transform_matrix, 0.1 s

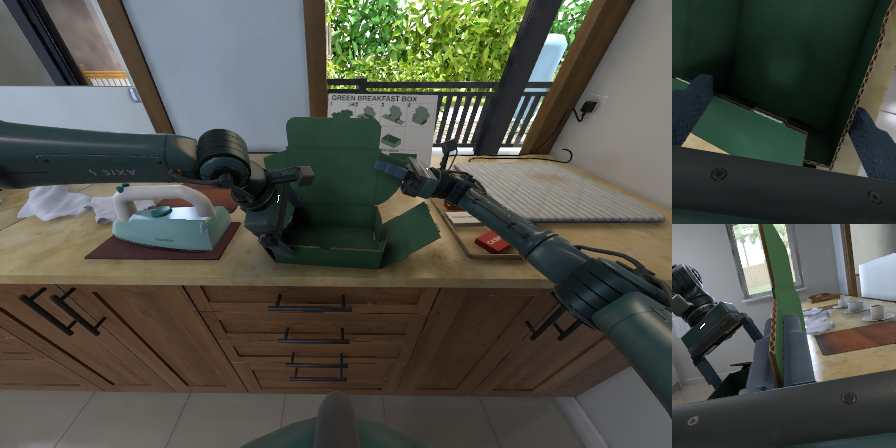R 604 -96 1081, 3 95 31, 100 -4 2, 3. L 500 94 983, 44 -27 -86, -88 4 -47, 108. Base. Head 0 36. Camera 116 0 1268, 81 0 -59, 0 -100 0
right matrix: -0.026 0.999 0.030 0.604 -0.309 -0.037 0.950 -0.096 0.951 0.016 0.310 1.081; gripper: 0.003
left matrix: -0.163 -0.881 0.443 0.500 -0.963 0.044 -0.267 0.094 0.215 -0.470 -0.856 0.983; gripper: 0.108
base: 0.000 0.000 0.000
head: 0.002 0.628

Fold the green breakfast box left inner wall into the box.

right matrix: -0.002 1.000 -0.017 0.604 -0.310 0.015 0.951 -0.095 0.951 0.007 0.310 1.077; gripper: 0.000
left matrix: -0.171 -0.900 0.401 0.510 -0.960 0.060 -0.274 0.095 0.223 -0.431 -0.874 0.986
